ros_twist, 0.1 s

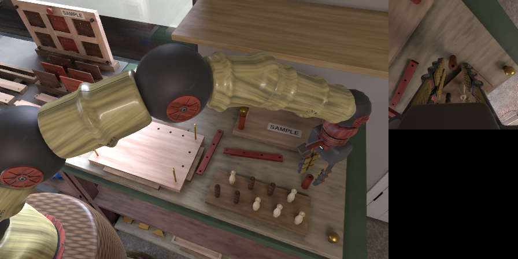R 342 -707 907, 0 0 -100, -86 -50 0, 38. Camera -93 -439 1623, 62 11 -77, 11 -99 -5

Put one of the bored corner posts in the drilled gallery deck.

twist: {linear: {x: 0.000, y: -0.001, z: -0.071}, angular: {x: 0.00, y: 0.00, z: 0.00}}
gripper: {position: 0.010}
